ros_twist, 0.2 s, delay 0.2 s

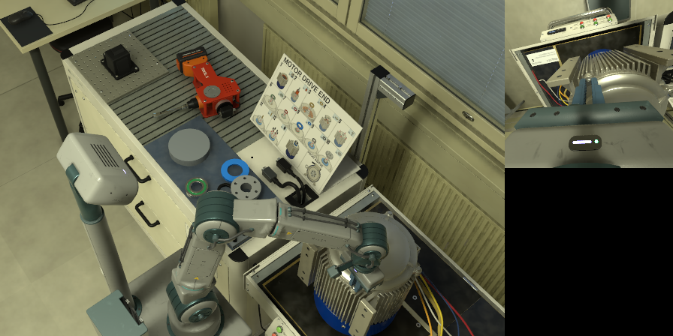R 388 -268 352, 0 0 -100, 13 99 -1, 10. Base. Camera -273 -620 1798, 38 45 -81, 78 -63 2

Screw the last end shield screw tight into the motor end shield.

twist: {linear: {x: 0.000, y: 0.000, z: 0.000}, angular: {x: 0.01, y: 0.00, z: 1.04}}
gripper: {position: 0.025}
cmd_vel: {linear: {x: 0.000, y: 0.000}, angular: {z: 0.00}}
